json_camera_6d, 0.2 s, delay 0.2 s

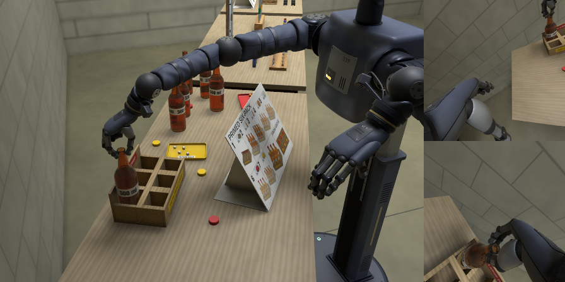R -270 33 1167, 2 84 54, -97 15 -19, 20, tips 16 27 124, 24 61 125, 6 63 126, -10 43 56, -22 42 51. L 258 79 797, 2 84 54, 94 -20 27, 96, tips 15 12 123, 21 -106 124, 4 -106 125, -13 -107 122, -28 -104 102. Base. Camera 903, -2 -84 -54
{"right": {"position": [-0.270, 0.033, 1.167], "rotation": [0.238, 0.523, -0.818, -0.971, 0.146, -0.189], "gripper": 0.020, "thumb": [0.016, 0.027, 0.124], "index": [0.024, 0.061, 0.125], "middle": [0.006, 0.063, 0.126], "ring": [-0.010, 0.043, 0.056], "little": [-0.022, 0.042, 0.051]}, "left": {"position": [0.258, 0.079, 0.797], "rotation": [-0.337, -0.505, 0.794, 0.941, -0.198, 0.274], "gripper": 0.096, "thumb": [0.015, 0.012, 0.123], "index": [0.021, -0.106, 0.124], "middle": [0.004, -0.106, 0.125], "ring": [-0.013, -0.107, 0.122], "little": [-0.028, -0.104, 0.102]}, "base": [0.000, 0.000, 0.000]}

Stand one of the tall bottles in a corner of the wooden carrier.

{"right": {"position": [-0.267, 0.005, 1.160], "rotation": [0.229, 0.525, -0.820, -0.973, 0.142, -0.181], "gripper": 0.056, "thumb": [0.015, 0.008, 0.124], "index": [0.024, 0.084, 0.125], "middle": [0.006, 0.085, 0.126], "ring": [-0.010, 0.041, 0.062], "little": [-0.022, 0.041, 0.054]}, "left": {"position": [0.258, 0.079, 0.797], "rotation": [-0.337, -0.506, 0.794, 0.941, -0.198, 0.274], "gripper": 0.096, "thumb": [0.015, 0.012, 0.123], "index": [0.021, -0.106, 0.124], "middle": [0.004, -0.106, 0.125], "ring": [-0.013, -0.107, 0.122], "little": [-0.028, -0.104, 0.102]}, "base": [0.000, 0.000, 0.000]}
